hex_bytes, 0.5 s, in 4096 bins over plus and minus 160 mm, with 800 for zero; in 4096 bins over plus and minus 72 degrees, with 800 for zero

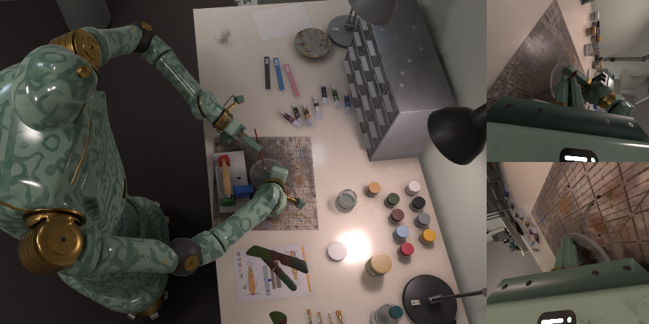R 156 1337 611, 23 67 70, -21 74 -64, 0. L 80 1291 676, 78 44 -44, 15 -82 -55, 4. Base. Camera 1354, 3 90 44, 100 -3 0

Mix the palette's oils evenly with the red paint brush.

800800800800800800FFF7E483A853800800800FFF800800800
